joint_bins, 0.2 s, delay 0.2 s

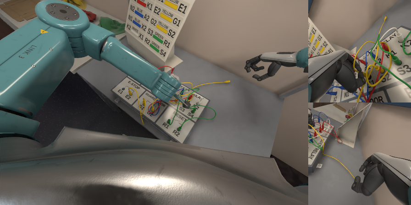R joints 41 63 -21 93 87 -73 -14, 503 -378 988, -9 15 -99, 87 50 0, 9, tips 18 30 106, 18 65 108, 6 43 74. L joints 96 8 -111 116 40 -83 102, 410 -26 917, 7 8 -99, -96 26 -5, 0, tips 17 -36 107, 19 -54 109, 7 -45 63. Torso joints 319. Base. Camera 125 9 1353, 44 6 -90, 14 -99 0

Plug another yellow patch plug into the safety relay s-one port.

128 128 128 128 128 128 128 25 128 128 128 128 128 128 128 128 128 128 128 129 129 128 127 128 0 128 128 128 128 128 128 128 128 128 128 128 128 128
